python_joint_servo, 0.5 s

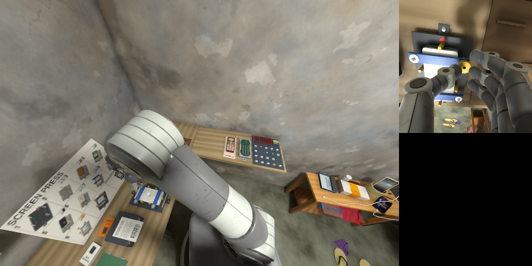R joints -67 36 -9 105 -6 45 54, 344 463 83, 4 -1 -100, 98 -19 4, 11, tips 0 -18 176, 30 16 178, 0 16 178, -30 16 178. Torso joints 764. Base. Camera 19 153 831, 67 -3 -74, -5 -100 0
arm.servo_j([-1.166, 0.635, -0.159, 1.826, -0.109, 0.787, 0.950])
arm.gripper.move(0.011)
arm.move_thumb(0.000, -0.018, 0.176)
arm.move_index(0.030, 0.016, 0.178)
arm.move_middle(0.000, 0.016, 0.178)
arm.move_ring(-0.030, 0.016, 0.178)
torso.move(0.764)
base.move(0.000, 0.000, 0.000)

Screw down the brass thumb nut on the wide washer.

arm.servo_j([-0.909, 0.624, 0.143, 1.846, -0.339, 0.748, 0.018])
